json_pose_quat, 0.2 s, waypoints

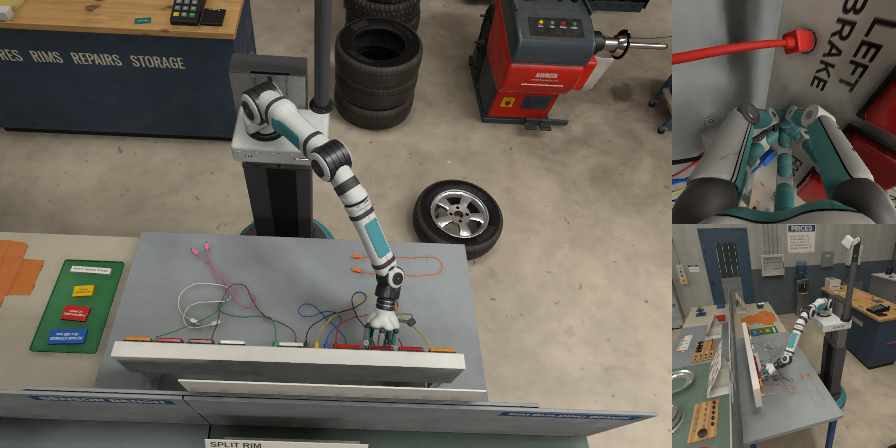R 769 412 999, 84 -11 -54, 35 -64 68, 4, tips 0 -16 146, 6 -7 141, 4 3 141, -4 8 143, -15 3 145. Base. Camera 1194 248 2393, -55 1 -84, -4 100 4
{"arm": {"position": [0.769, 0.412, 0.999], "rotation": [0.247, 0.806, 0.344, 0.413], "gripper": 0.004, "thumb": [0.000, -0.016, 0.146], "index": [0.006, -0.007, 0.141], "middle": [0.004, 0.003, 0.141], "ring": [-0.004, 0.008, 0.143], "little": [-0.015, 0.003, 0.145]}, "base": [0.000, 0.000, 0.000]}

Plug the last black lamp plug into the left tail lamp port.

{"arm": {"position": [0.770, 0.412, 1.001], "rotation": [0.248, 0.803, 0.346, 0.417], "gripper": 0.001, "thumb": [0.000, -0.017, 0.146], "middle": [0.004, 0.004, 0.141]}}
